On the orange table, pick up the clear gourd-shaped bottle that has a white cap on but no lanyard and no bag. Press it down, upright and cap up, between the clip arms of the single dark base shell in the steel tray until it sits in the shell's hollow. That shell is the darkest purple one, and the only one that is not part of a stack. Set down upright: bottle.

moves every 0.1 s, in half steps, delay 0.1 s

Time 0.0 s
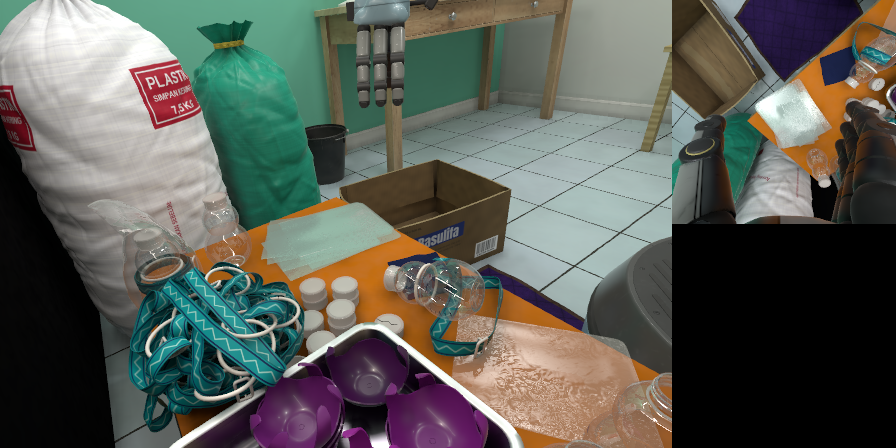C529 R520532445500600500480500402152t500408676i530590678m500590678r470590678e578367413

hold
R488502496502492501500t500503500i500497500m500497500r500497500
R469506488505482504500t500507500i500493500m500493500r500493500
R445510480505474506500t500510500i500490500m500490500r500490500
R427512476505472506500t500511499i500489499m500489499r500489499
R414514477505470506500t500509499i500490499m500490499r500490499
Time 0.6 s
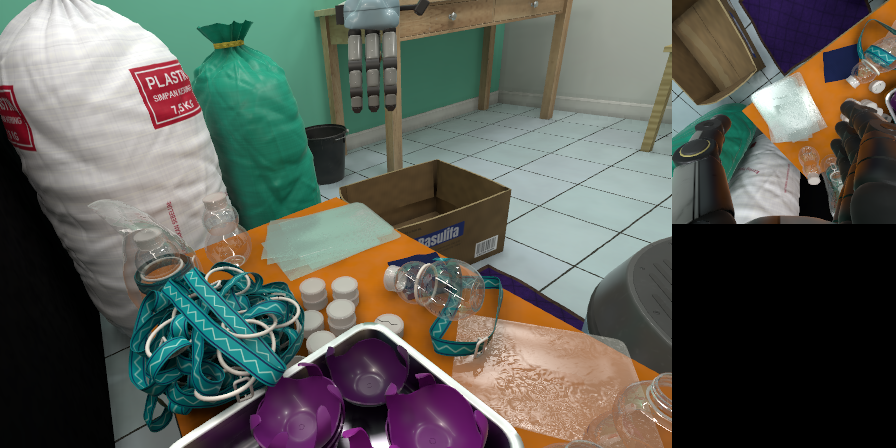C529 R511533442496600503495503400138t500418676i530579678m500579678r470579678e575370411

R405518469506470505500t500508500i500490500m500490500r500490500
R401518468507472508500t500507500i500490500m500490500r500490500
R399518467507472508500t500506500i500489500m500489500r500489500
R399518470507472508500t500507500i500489500m500489500r500489500
R401516468507470508500t500507499i500495500m500495500r500495500
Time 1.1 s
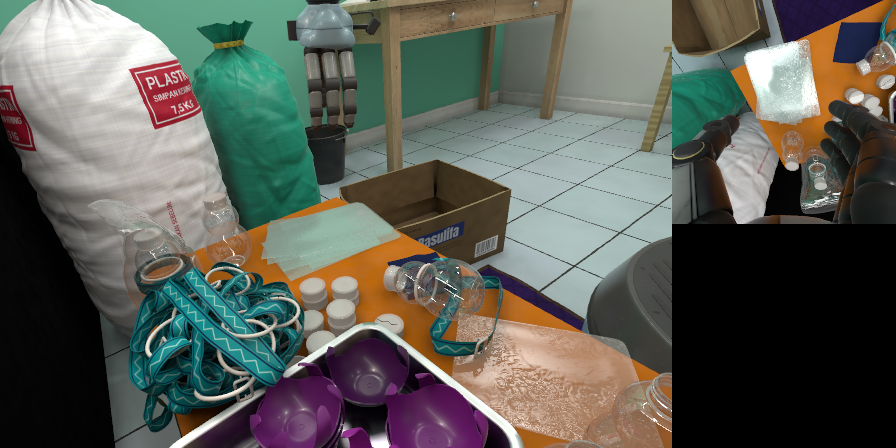C529 R485538435490599507521508402112t500428676i530564678m500564678r470564678e565382407

R401518468507470508500t500508499i500495500m500495500r500495500
R401518468507470508500t500509500e463556476
R401522468507472508500t500501500i500496500m500496500r500496500
R401524468505472509500t500512501i500491500m500491500r500491500
R402528470505472509500t500501500i500500501m500500501r500500501
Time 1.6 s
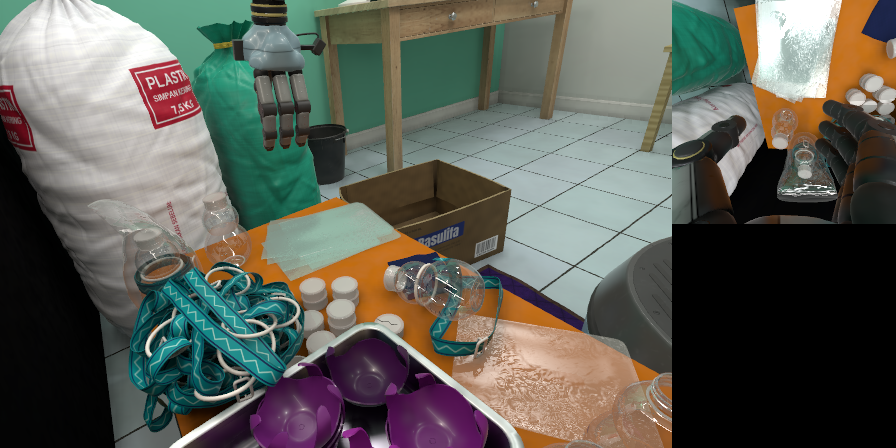C529 R462542428484598509542515410100t500435676i530558678m500558678r470558678e557394403

R401532471507470508500i500501500m500501500r500501500
R406534470507470508500t500499499i500504500m500504500r500504500
R412538473505470509500
R426538478505472509500
R438536482505472509500
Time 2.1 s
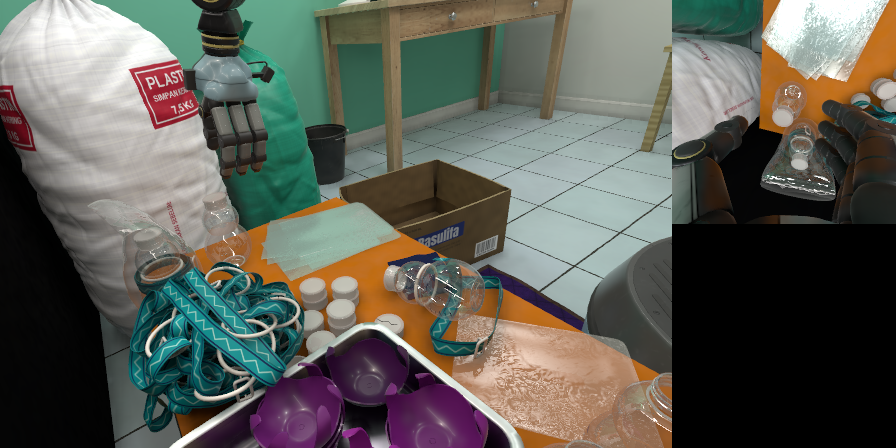C529 R437552421476597508564522427096t500439676i530558678m500558678r470558678e548421399

R455530486505470509500
R471522492507470508500
R484514495505478506500
hold
hold
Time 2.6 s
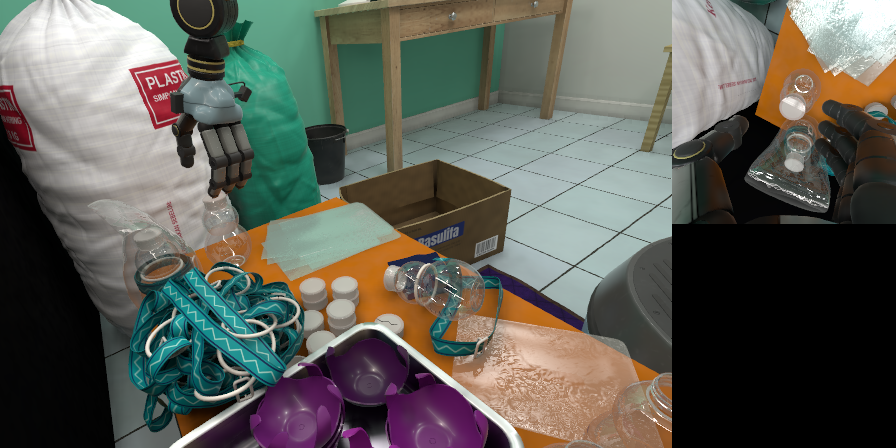C529 R430557419470595507576528442096t500439676i530558678m500558678r470558678e548431398

hold
hold
R503526500t500504500i500498500m500498500r500498500
R507554498t500507500i500495500m500495500r500495500
R510584497t500506500
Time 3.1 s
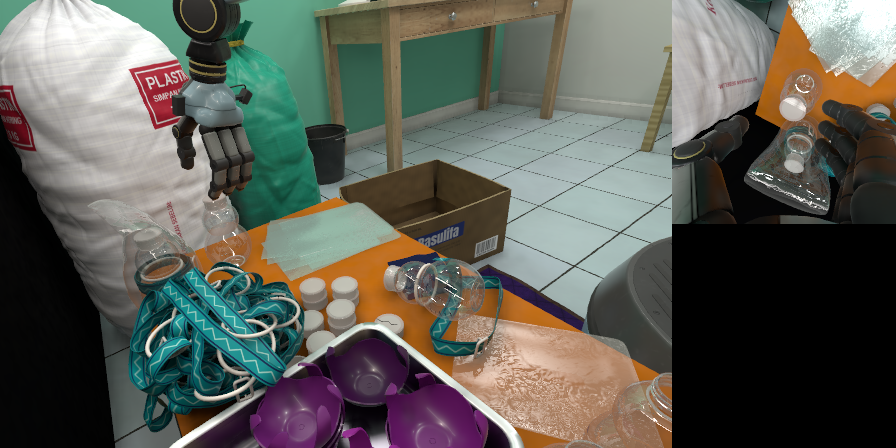C529 R430562419470595507576528442092t500441676i530557678m500557678r470557678e547434398

R506588499i500495500m500495500r500495500
R503580500i500495500m500495500r500495500
R501566498t500504500i500495500m500495500r500495500
R500546500t500505500i500495500m500495500r500495500
R502532501t500505500i500495500m500495500r500495500
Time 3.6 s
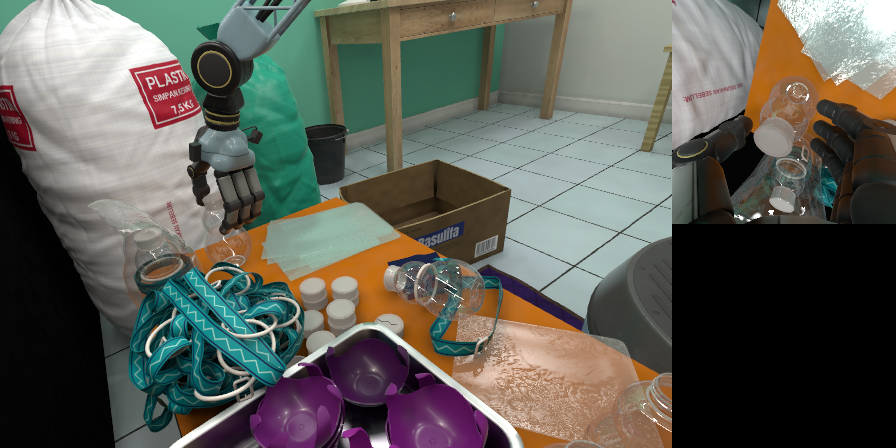C529 R431580419470595507576528442079t500447676i530550678m500550678r470550678e548452396

R499516502t500505500i500495500m500495500r500495500
Rt500505500i500495500m500495500r500495500
R500500500t500505500i500495500m500495500r500495500
Rt500505500i500495500m500495500r500495500
Rt500505500i500495500m500495500r500495500
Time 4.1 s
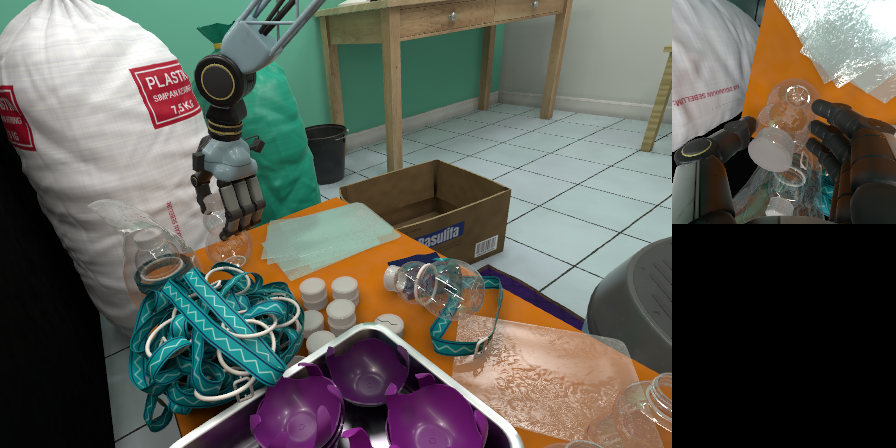C529 R431582419470595507576528442068t500452676i530544678m500544678r470544678e548454396

Rt500499500i500495500m500500499r500495500
Rt500499500i500495500r500495500
Ri500495500r500495500
Ri500495500r500495500
Ri500495500m500500501r500495500
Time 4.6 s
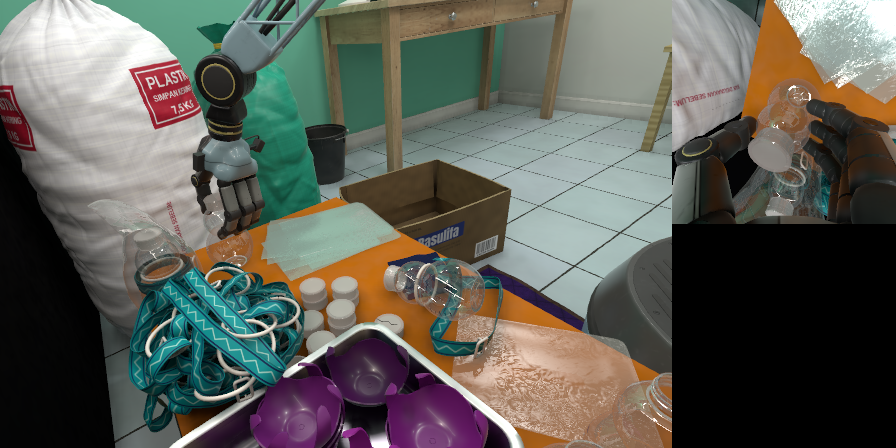C529 R431582419470595507576528442069t500452676i530536678m500544677r470536678e548454396

Ri500495500r500495500
Ri500495500r500495500
Ri500495500r500500499
Ri500494500r500501500
Rt500508499i500497499m500496499r500496499
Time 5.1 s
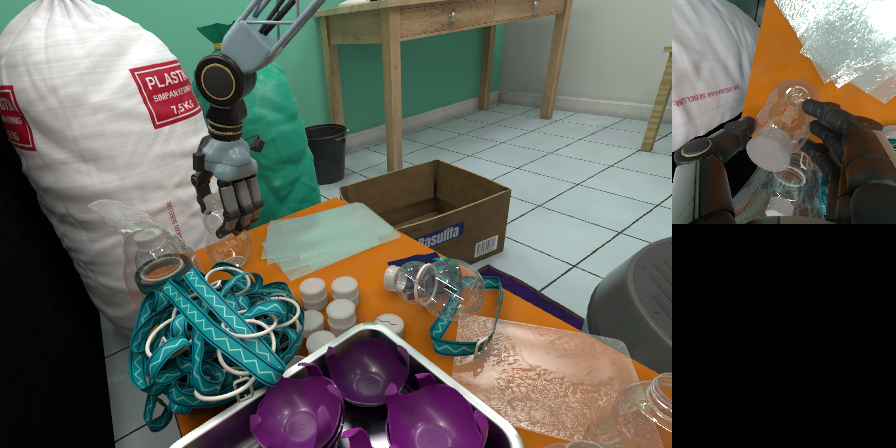C529 R431582419470595507576528442070t500451676i530531679m500545678r470533678e548454396

Rt500516498i500494498m500492499r500491499
Rt500522496i500491497m500489498r500488497
R500490500500496500500i500490497
R500472500500492500500t500521496i500489497m500489498r500487497
R499448502500490500500
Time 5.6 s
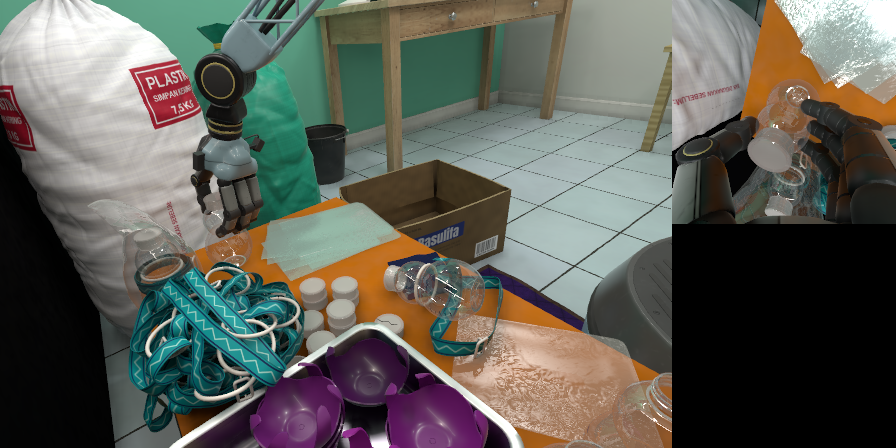C529 R431580419470595506578528444065t500454675i530530678m500542678r470532678e548452397

R500428500500490500500
R502412497500490500500i500491498
R509398492500490500500
R520396480500490500500
R532402462500490500500e518378519
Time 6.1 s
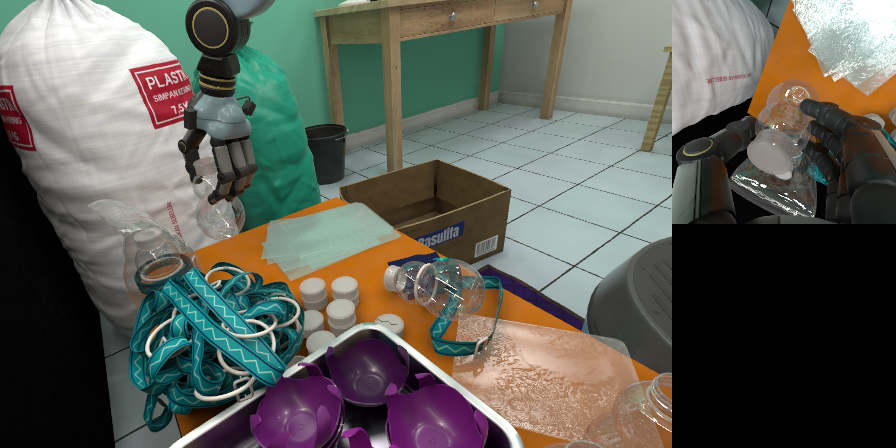C529 R433558417468595504582530451064t500454675i530529678m500542678r470532678e549427402

R548422441500488497500
R561448428500488497500
R569472417500490497500
R573490412500490500500
R575498414500490500500
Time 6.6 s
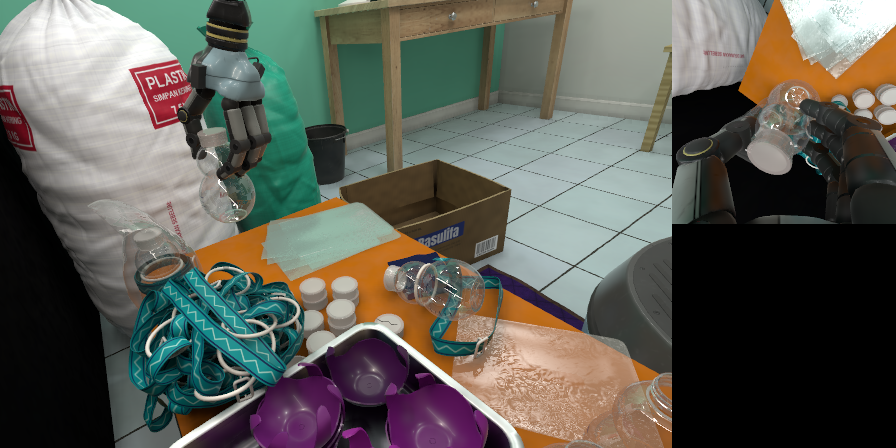C529 R447546399468595502586530459064t500454675i530529678m500542678r470532678e553400398

R576500412500488497500
R573500412500490497500
R573500412500490497500
R573500412501490498500
R573498412501488498500
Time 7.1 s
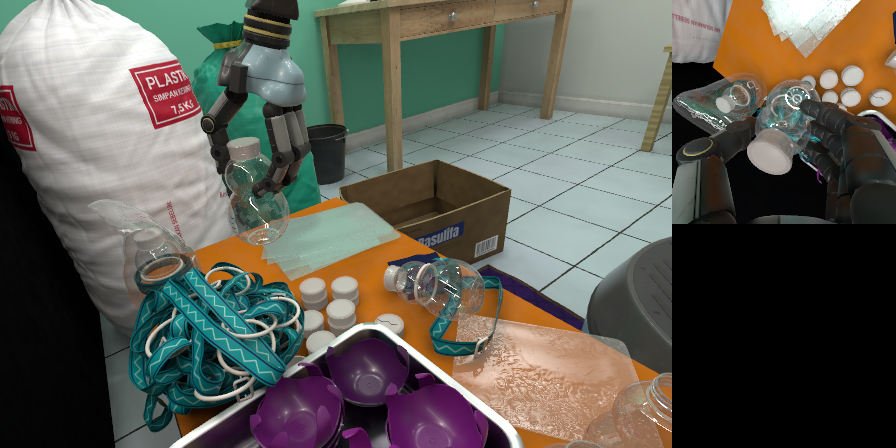C529 R465546376468595499590530467064t500454675i530529678m500542678r470532678e554386384

R573500412501488498500
R572500414500490497500
R573500412498490499500
R573500412500490500500
R572504414501490498500
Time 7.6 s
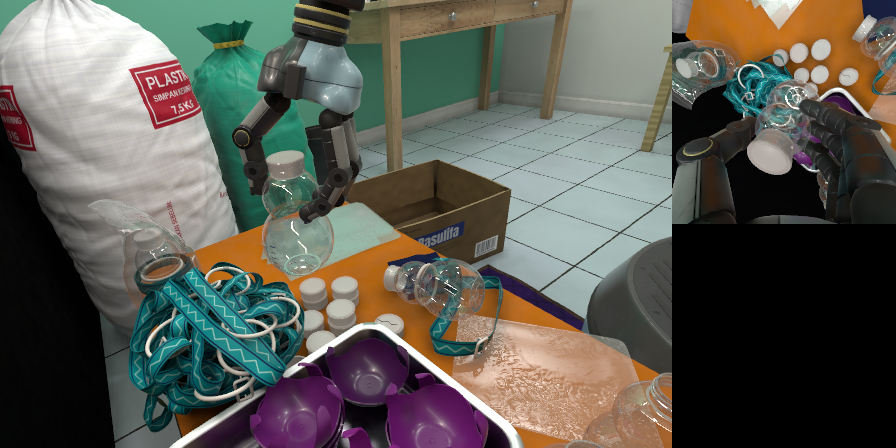C529 R483546353468595496592530476064t500454675i530529678m500542678r470531678e555376362

R568508419501490498500
R560516430501488498500
R548522441501488498500
R535528459501490498500
R522526479500490500500e493516479
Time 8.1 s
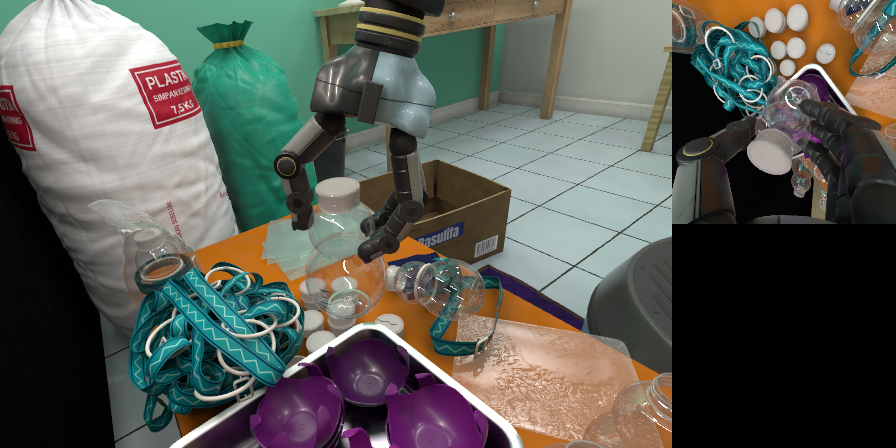C529 R497550336470595494594529485064t500454675i530529678m500542678r470531678e556375340

R509518489500492500500
R502508497
hold
hold
hold
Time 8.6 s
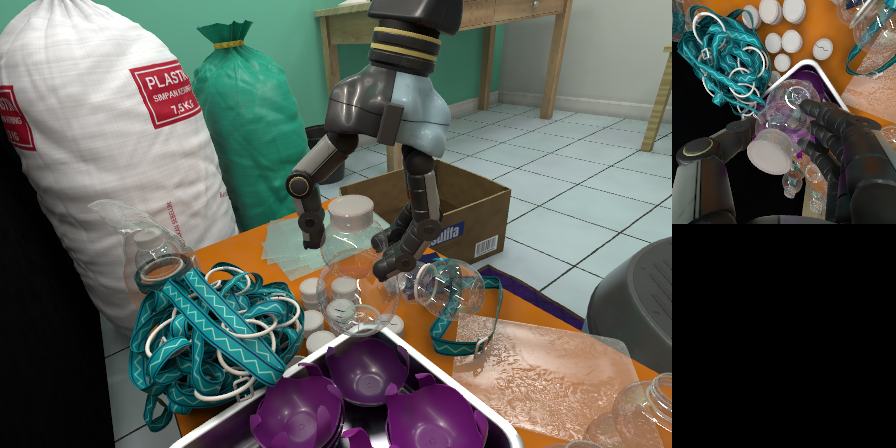C529 R498553334470595493595529488064t500454675i530529678m500542678r470531678e555377340

R501518498
R502536497498500499500
R504548495
R504544495
R505540496
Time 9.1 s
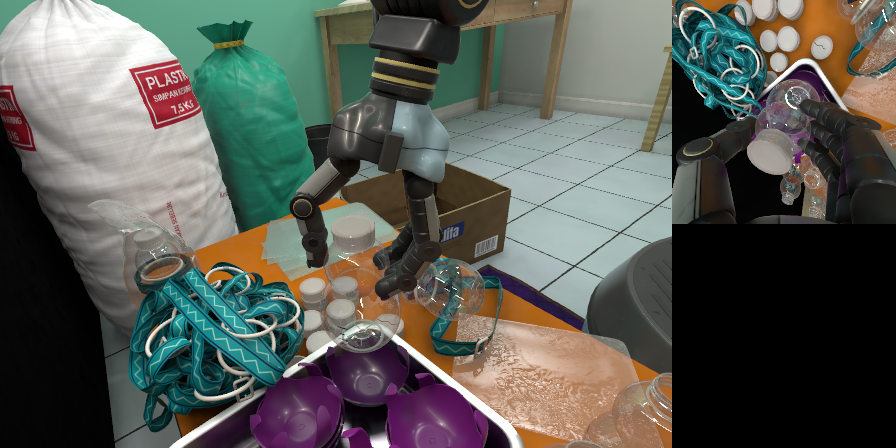C529 R499561334471595492595528488064t500454675i530529678m500542678r470531678e551384338

R501536498
R500530500498500499500
R500528500
R502526501
R500528500
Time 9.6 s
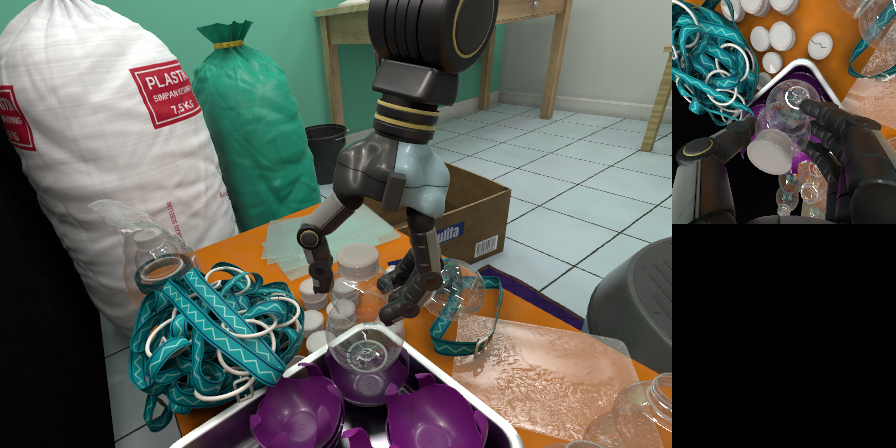C529 R499569334471595492595528488064t500454675i530529678m500542678r470531678e548391337

R500532500
R500532500
R500532500
R502534501
R502536501
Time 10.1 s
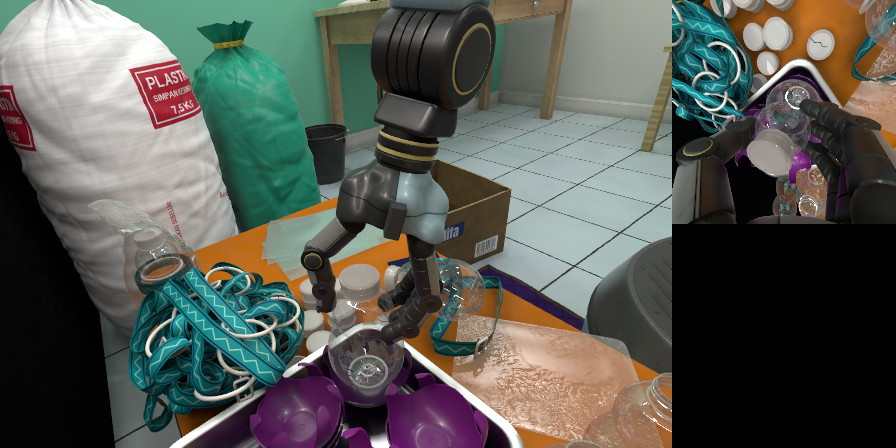C529 R499577333471595491595528488064t500454675i530529678m500542678r470531678e546398335

R500530500
R500518500
hold
hold
hold
R502504501502500501500t500510499i500496500m500495500r500494499e500504497
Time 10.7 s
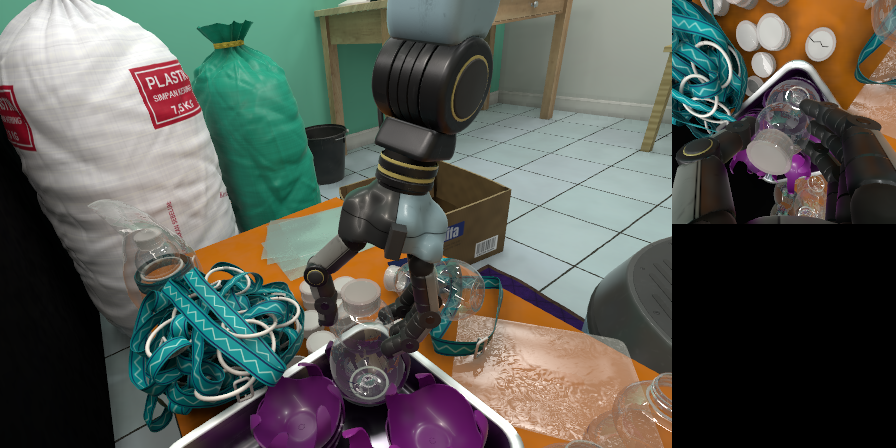C529 R499581333471595491595528488064t500454675i530528678m500542677r470531678e545402334

Rt500501500i500499500m500499500r500499500e501504493
R501502498t500499500i500501500m500501500r500501500
hold
Rt500500499i500502500m500501500r500501500
Rt500499500i500502500m500502500r500501500
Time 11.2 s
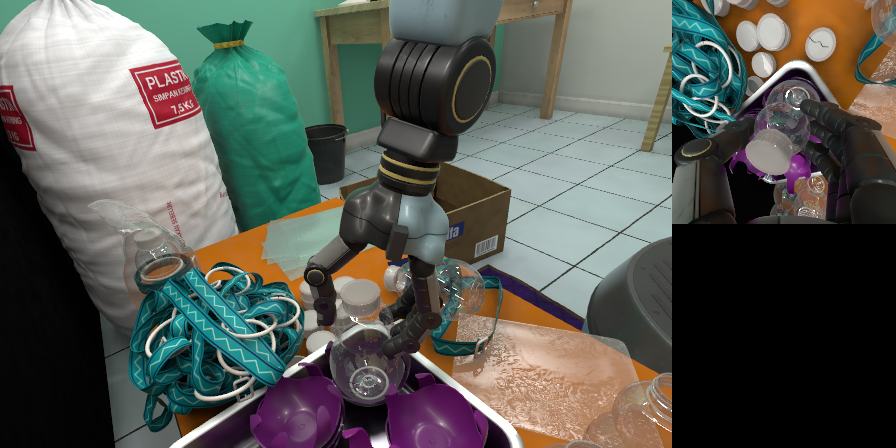C529 R499581333470595492595529488068t500451675i530530678m500543678r470533678e545402333

Rt500496500i500506500m500505500r500506500
R500498500t500492500i500513500m500508500r500514500
R500488500t500489500i500518500m500511500r500519500
R500474500t500488500i500521500m500512500r500518500
R500458500t500490500i500517500m500511500r500514500
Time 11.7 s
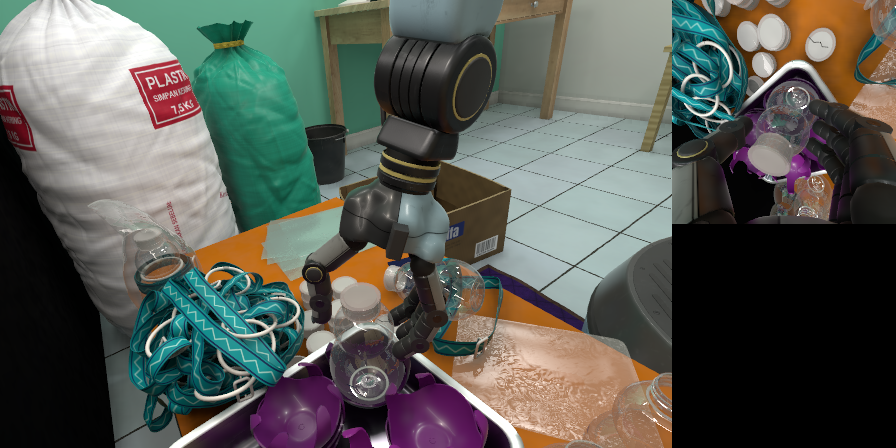C529 R499579333470595492595529488088t500442675i530547678m500554678r470550678e546400333

R500444500t500494500i500511500m500506500
R500426500t500498500m500502500
R500414500t500501500m500499500
R500412500t500502500
R500420500500500500500t500503500
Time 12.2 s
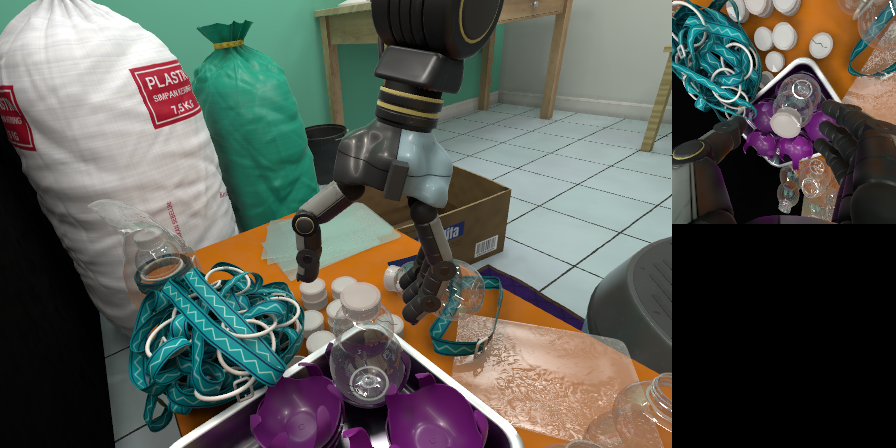C529 R499560333470595492595529488098t500437675i530557678m500559678r470558678e552383337

R499434502
R500450500
R500474500
R500490500
hold
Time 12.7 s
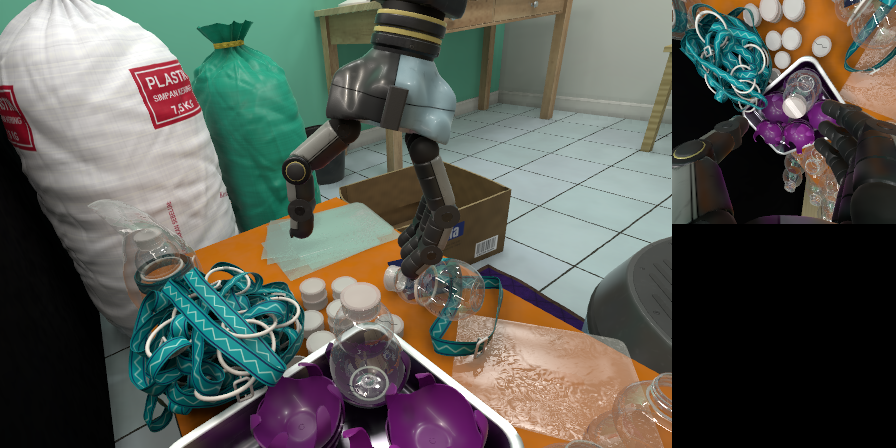C529 R499549333470595492595529488096t500439675i530558678m500559678r470558678e556374340

hold
hold
hold
hold
hold
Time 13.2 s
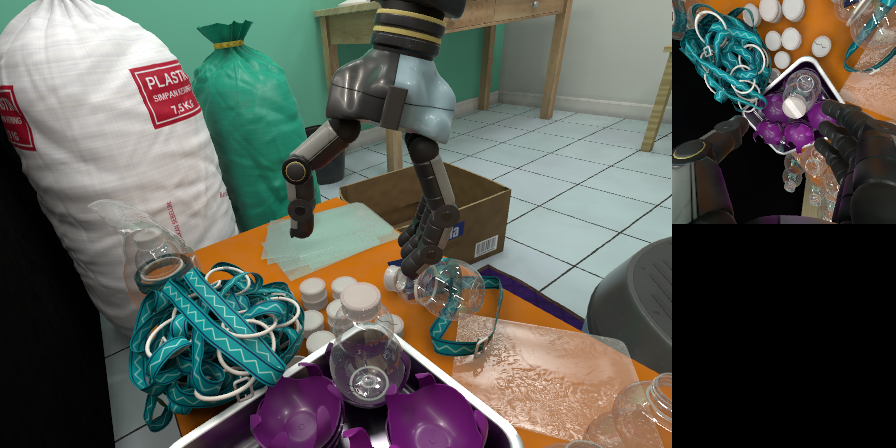C529 R499549333470595492595529488096t500439675i530558678m500559678r470558678e556374341

hold
hold
hold
hold
hold
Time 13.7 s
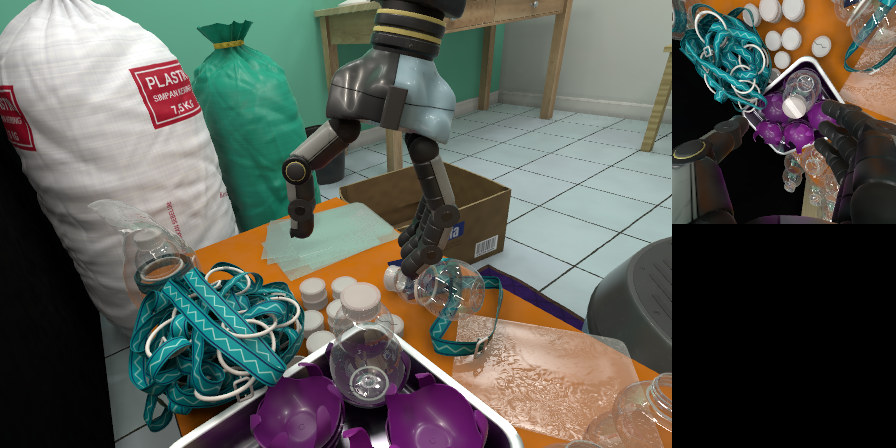C529 R499549333470595492595529488096t500439675i530558678m500559678r470558678e556374341

done
